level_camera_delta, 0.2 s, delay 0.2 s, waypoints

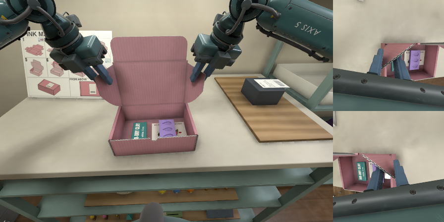R 98 191 402, -28 91 31, 95 21 25, 23. L -187 191 382, 23 91 34, 97 -20 -13, 23. Base. Camera 1236, 0 63 78, 100 0 0

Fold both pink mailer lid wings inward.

R490500480490512481487 L510500485486487517487 B499500499
